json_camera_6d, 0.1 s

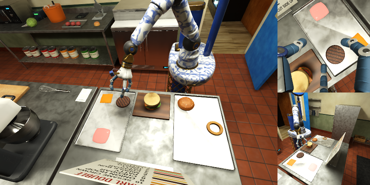R -107 -8 779, -26 88 40, -26 -46 85, 89, tips 0 -53 147, 46 27 147, -45 26 147. Base. Camera 755, -10 -65 -75
{"arm": {"position": [-0.107, -0.008, 0.779], "rotation": [-0.930, -0.118, -0.348, -0.259, -0.464, 0.847], "gripper": 0.089, "thumb": [0.000, -0.053, 0.147], "index": [0.046, 0.027, 0.147], "middle": [-0.045, 0.026, 0.147]}, "base": [0.000, 0.000, 0.000]}

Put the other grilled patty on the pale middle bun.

{"arm": {"position": [-0.117, -0.039, 0.788], "rotation": [-0.948, -0.154, -0.279, -0.153, -0.547, 0.823], "gripper": 0.090, "thumb": [0.000, -0.053, 0.147], "index": [0.046, 0.027, 0.147], "middle": [-0.045, 0.026, 0.147]}, "base": [0.000, 0.000, 0.000]}
